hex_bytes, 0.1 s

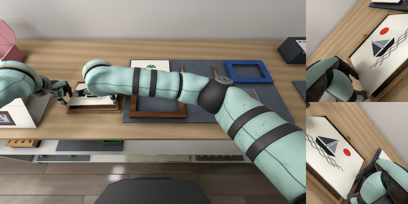R -139 459 287, 1 98 -20, -1 20 98, 17, tips 11 19 104, 12 60 104, 5 37 61. L -327 461 283, 2 98 -20, 2 -20 -98, 16, tips 11 -20 104, 12 -61 105, 6 -36 61. Base. Head 0 46. Camera 1256, 0 86 51, 100 0 0

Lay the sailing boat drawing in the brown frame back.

7FE80A808800800800CC28008008008008008008008008008067F7808800800800CDE800800800800800800800800800800800800800800
